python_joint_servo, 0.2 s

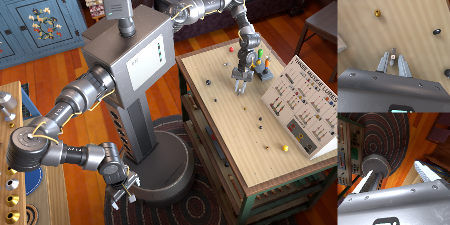R joints -41 123 21 131 -56 3 149, 366 -430 241, 0 0 -100, 0 -100 0, 110. L joints 54 78 -95 107 -38 0 -142, 354 437 36, 11 -36 -93, -96 -30 0, 27. Torso joints 806. Base. Camera 857 -604 1355, -44 41 -80, 76 64 -9
right.servo_j([-0.707, 2.138, 0.360, 2.288, -0.980, 0.057, 2.604])
right.gripper.move(0.110)
left.servo_j([0.946, 1.359, -1.659, 1.859, -0.671, -0.004, -2.478])
left.gripper.move(0.027)
torso.move(0.806)
base.move(0.000, 0.000, 0.000)

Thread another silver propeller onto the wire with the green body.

right.servo_j([-0.707, 2.137, 0.360, 2.288, -0.980, 0.057, 2.604])
left.servo_j([0.932, 1.345, -1.663, 1.840, -0.656, -0.002, -2.494])
